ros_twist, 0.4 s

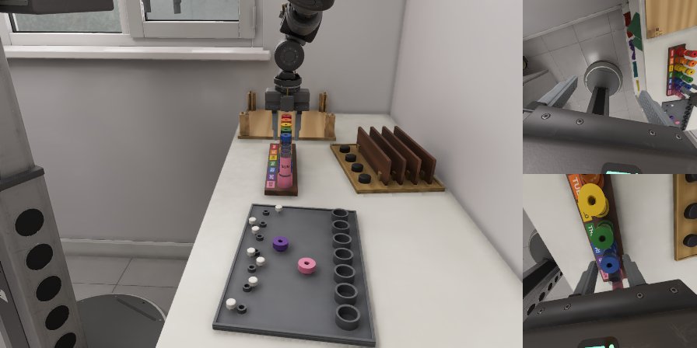R 405 -445 120, 0 0 -100, 47 -88 0, 45. L 457 10 418, 0 0 -100, 0 -100 0, 110. Camera -478 -911 473, 77 47 -42, 52 -85 0

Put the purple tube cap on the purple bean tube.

right_twist: {linear: {x: -0.051, y: -0.025, z: 0.076}, angular: {x: 0.00, y: 0.00, z: 0.00}}
right_gripper: {position: 0.045}
left_twist: {linear: {x: 0.000, y: 0.000, z: 0.000}, angular: {x: 0.00, y: 0.00, z: 0.00}}
left_gripper: {position: 0.110}
